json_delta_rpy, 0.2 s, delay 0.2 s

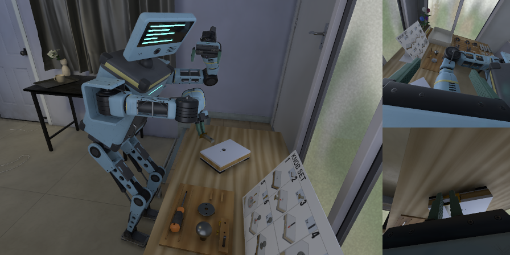R 411 50 87, 32 -24 -92, 58 81 -1, 15. L 411 40 491, 14 -92 -38, -99 -16 3, 110. Base. Camera 650 -1007 692, -24 85 -47, 96 29 3

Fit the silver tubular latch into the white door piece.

{"right": {"position": {"x": 2.2, "y": 5.3, "z": -19.3}, "grip": 0.00}}
